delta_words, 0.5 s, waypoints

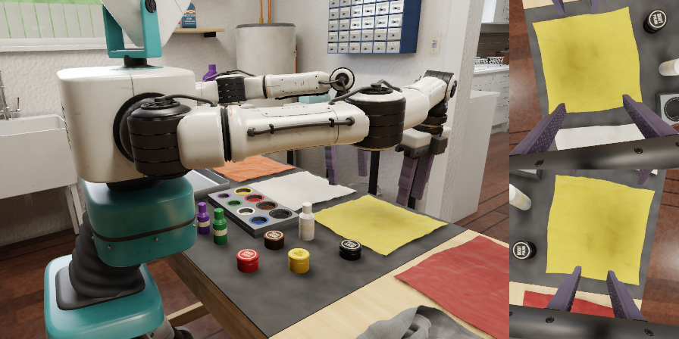R 356 346 817, -7 99 10, 82 0 57, 48. L 248 345 967, 8 99 -12, -82 0 -57, 107. Base. Camera 448, -1 31 95, 100 3 0

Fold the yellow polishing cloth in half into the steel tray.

R right 1 down 78 near 1 tipnear 1 cw 1 tipright 1 L right 1 down 79 away 3 tipaway 1 close 59 B500500500
